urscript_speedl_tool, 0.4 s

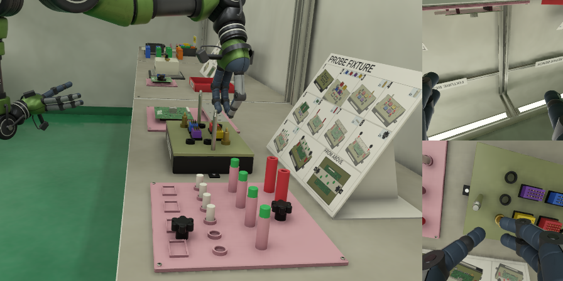R 48 193 922, -5 100 5, -45 -6 89, 17, tips 0 -18 145, 12 17 146, -12 17 146. L -413 246 1278, 86 -31 41, -47 -13 87, 126, tips 0 75 145, 12 -74 147, -12 -74 147. Base. Camera 325, 2 28 96, 100 -6 0

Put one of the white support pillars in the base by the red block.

speedl(in_tool([0.112, -0.107, -0.021, 0.06, 0.00, -0.55]), a=5) # right
rq_move(219) # right
set_thumb([0.000, 0.000, 0.000]) # right
set_index([0.000, 0.000, 0.000]) # right
set_middle([0.000, 0.000, 0.000]) # right
speedl(in_tool([-0.001, -0.001, -0.001, 0.00, 0.00, 0.00]), a=5) # left
rq_move(0) # left
set_thumb([0.000, 0.000, 0.000]) # left
set_index([0.000, 0.000, 0.000]) # left
set_middle([0.000, 0.000, 0.000]) # left
set_base([0.000, 0.000, 0.000])
